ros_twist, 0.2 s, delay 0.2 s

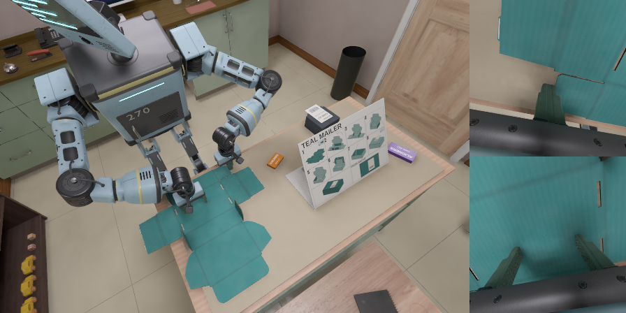R 446 -24 23, 0 0 -100, -4 -100 0, 85. L 358 201 20, 0 1 -100, -1 -100 -1, 0. Base. Camera 948 -18 917, -56 24 -79, 50 86 -10

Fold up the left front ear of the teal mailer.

right_twist: {linear: {x: 0.000, y: 0.000, z: 0.000}, angular: {x: 0.00, y: 0.00, z: 0.00}}
right_gripper: {position: 0.085}
left_twist: {linear: {x: -0.009, y: -0.012, z: 0.049}, angular: {x: -0.37, y: -0.54, z: -0.01}}
left_gripper: {position: 0.000}
cmd_vel: {linear: {x: 0.000, y: 0.000}, angular: {z: 0.00}}
